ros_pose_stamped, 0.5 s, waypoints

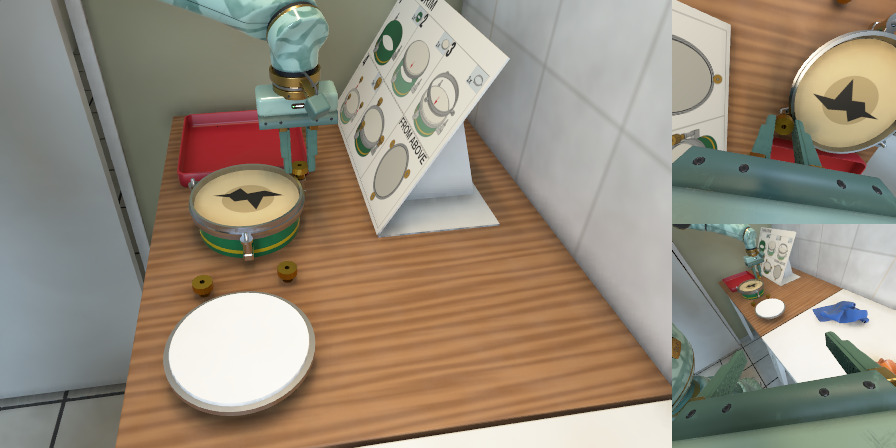R 361 -187 276, 35 81 -47, 94 -34 11, 110. L 503 550 77, 0 2 -100, -98 -18 0, 24. Base. Camera 570 -142 504, -1 79 -62, 100 2 0
right_pose: {position: {x: 0.3607, y: -0.1867, z: 0.2759}, orientation: {x: -0.684, y: -0.516, z: -0.446, w: 0.257}}
right_gripper: {position: 0.1100}
left_pose: {position: {x: 0.5026, y: 0.5505, z: 0.0774}, orientation: {x: -0.768, y: 0.640, z: 0.006, w: 0.007}}
left_gripper: {position: 0.0243}
base: {forward: 0.0000, left: 0.0000, turn_left: 0.000}

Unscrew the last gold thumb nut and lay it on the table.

right_pose: {position: {x: 0.3607, y: -0.1866, z: 0.2760}, orientation: {x: -0.684, y: -0.516, z: -0.447, w: 0.256}}
left_pose: {position: {x: 0.5029, y: 0.5505, z: 0.0779}, orientation: {x: -0.987, y: 0.159, z: -0.002, w: 0.010}}
left_gripper: {position: 0.0154}
